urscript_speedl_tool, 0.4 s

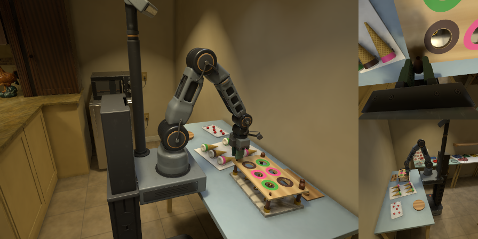R 292 533 881, 0 100 0, 31 0 -95, 21. Base. Camera 1522, 0 37 93, 100 -1 0

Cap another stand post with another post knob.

speedl(in_tool([0.003, 0.000, 0.009, 0.00, 0.00, -0.02]), a=5)
rq_move(255)
set_base([0.000, 0.000, 0.000])
